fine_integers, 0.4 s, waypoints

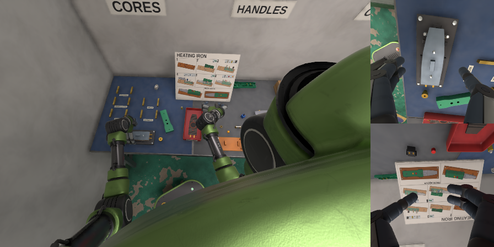R 476 -430 150, 72 -39 -57, 46 89 -3, 53, tips 0 -36 133, 12 35 134, -12 35 134. L 561 60 78, -1 0 -100, 87 -49 -1, 109, tips 0 63 146, 12 -62 147, -12 -62 147. Base. Head -28 63. Camera 88 -31 945, 39 -21 -89, -48 -88 0
47645,-43012,14997,4994,21359,-2960,5338,0,-3570,13290,1151,3474,13381,-1152,3481,13387,56128,5963,7840,-27110,-15763,105,10863,0,6348,14598,1151,-6240,14720,-1151,-6210,14708,0,0,0,-4967,11036

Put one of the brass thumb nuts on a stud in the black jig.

47649,-42993,15003,4994,21359,-2961,5349,0,-3632,13269,1152,3419,13359,-1152,3496,13310,58231,9452,8239,-26597,-16600,130,7568,0,4536,14449,1151,-4447,14569,-1152,-4381,14507,3,4,-1,-4965,11036
